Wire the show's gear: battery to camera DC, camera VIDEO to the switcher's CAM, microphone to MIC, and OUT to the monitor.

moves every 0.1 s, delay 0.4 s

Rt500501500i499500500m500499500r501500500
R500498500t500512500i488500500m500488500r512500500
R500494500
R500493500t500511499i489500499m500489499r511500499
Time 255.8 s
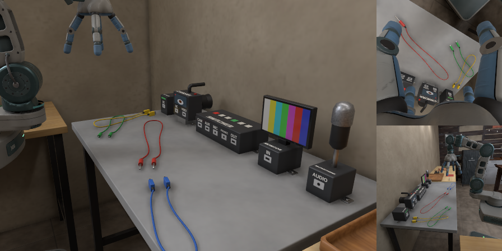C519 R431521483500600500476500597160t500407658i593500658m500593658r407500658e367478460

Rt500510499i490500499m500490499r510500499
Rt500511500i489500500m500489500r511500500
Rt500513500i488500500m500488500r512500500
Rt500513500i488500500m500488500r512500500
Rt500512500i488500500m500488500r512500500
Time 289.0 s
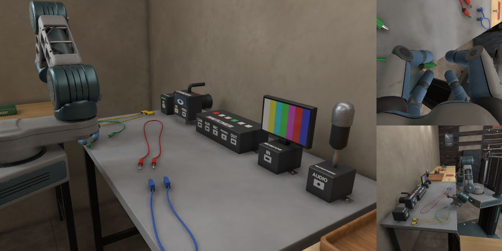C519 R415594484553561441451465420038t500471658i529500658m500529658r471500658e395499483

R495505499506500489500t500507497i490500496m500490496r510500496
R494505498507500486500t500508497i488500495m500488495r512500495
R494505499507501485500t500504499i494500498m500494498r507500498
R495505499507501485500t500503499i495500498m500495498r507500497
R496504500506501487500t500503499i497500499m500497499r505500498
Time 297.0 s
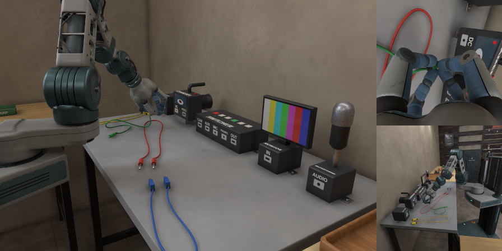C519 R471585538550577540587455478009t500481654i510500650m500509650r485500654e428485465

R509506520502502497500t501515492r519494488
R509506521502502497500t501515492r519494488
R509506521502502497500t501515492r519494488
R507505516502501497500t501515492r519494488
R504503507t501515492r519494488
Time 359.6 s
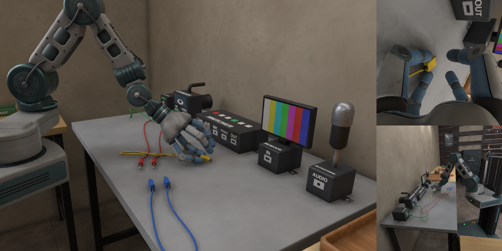C519 R513596456576563483529445422041t500470657i531500657m500530658r470500658e429492468

Rt500510494i492500494m500491493r516500491
Rt500515493i488500491m500486490r522500489
Rm500489493
Rt500513494i494500496
Rt500515493i493500496m500493496r523500488
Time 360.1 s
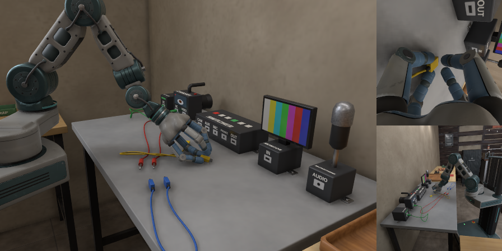C519 R513597456576562483528444422023t500475658i517500656m500517656r475500658e429493469

R500498501t500517491i490500494m500490494r526500486
R499493501r527500486
R498483501t500515493i493500496m500493496r524500488
R497477500t500509496i501500500m500501500r516500492
R498483500t500507497i503500501m500504502r513500494
Ri503500501m500503502
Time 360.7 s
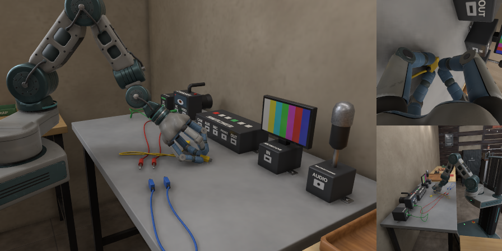C519 R513597456576563483529445422013t500477657i511500651m500509650r476500657e429493469

Ri501500501
Rt500508497r514500494
R499498502
R495491511500497499500
R490483522500494498500
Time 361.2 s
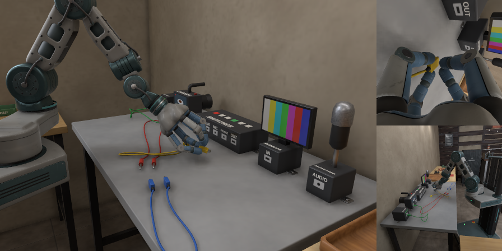C519 R512590456576563483529445422017t500476657i514500652m500512652r475500658e423489468

R484478531499492497500
R481478538499490497500
R479482542499488497500
R477488544499487497500t500509496i498500499m500498499r515500493
R477493545500488497500t500508497i500500499m500499500r514500494
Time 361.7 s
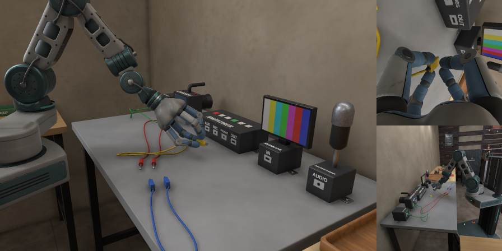C519 R509585463578561488532444424018t500476657i514500653m500513653r476500658e418487469

R477496545500488497500
R477498545500487497500
R477500545500487496500
R477502546500487496500
R479504547500487496500
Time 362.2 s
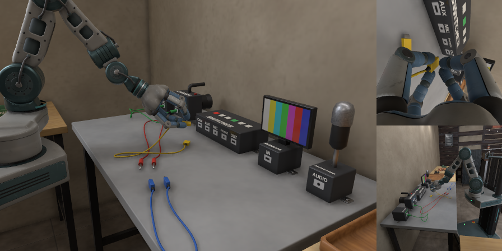C519 R497578486582557504544441433017t500476657i513500652m500512653r476500657e403483472

R483507547500488497500
R487510547500488497500
R493513548501489497500
R500516546501490497500t500509497i498500500m500499499r515500493e511519522
R504517541501491498500
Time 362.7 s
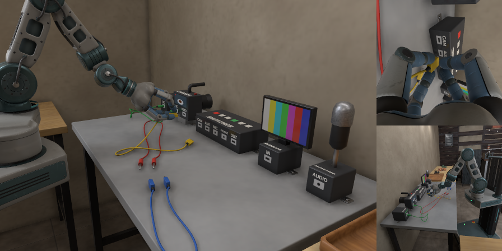C519 R485578511583551524555437445017t500476657i514500652m500512653r476500657e397484478

R504515533501493498500t500511496i496500499m500496498r518500492
R504508519500496499500t500513494i494500497m500494496r521500490
Rt500514493i492500495m500492495r523500488
Rt500513494i495500497m500495497r521500490
R500500499t500507497i503500501m500503501r514500494
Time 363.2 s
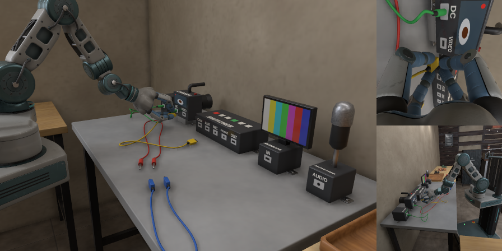C519 R483586535579547539561435455016t500476657i513500652m500511652r476500657e401492489

hold
R501500500m500502501
R507501505501499501500t500508497
R513502510502498501500
R513502508
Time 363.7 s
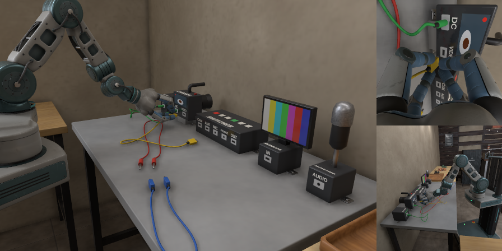C519 R483587538579547541561434456016t500476657i513500652m500511652r476500657e403494492

R508500505
R505499503
R504500502
R504500502
R504499503
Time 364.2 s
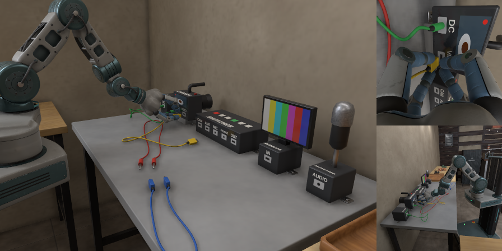C519 R488588541578547542563436456017t500476657i514500652m500512652r476500657e407496493

R504500503
R504500502
R504500501t500510496i497500499m500497499r517500492
Rt500512495i495500498m500495497r520500491
Rt500514494i492500496m500493496r522500489
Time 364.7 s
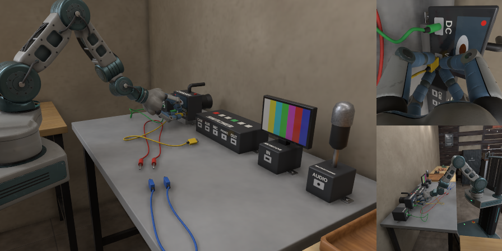C519 R490588543577547543563436456017t500476657i514500652m500512652r476500657e408496493

Rt500515493i491500495m500491495r524500487
R504500502t500517491i489500493m500489493r528500484
R507500503t500517492r528500485
R510499504i490500494
R510499505
R510498505
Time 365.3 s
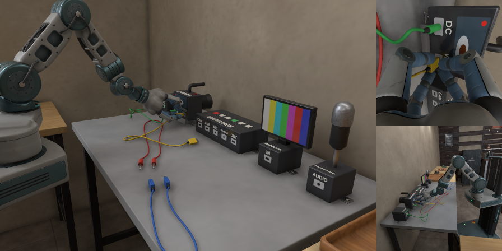C519 R490588543577547543563436456014t500476657i511500651m500510651r476500657e409496493

hold
R507499503
hold
hold
R504499502
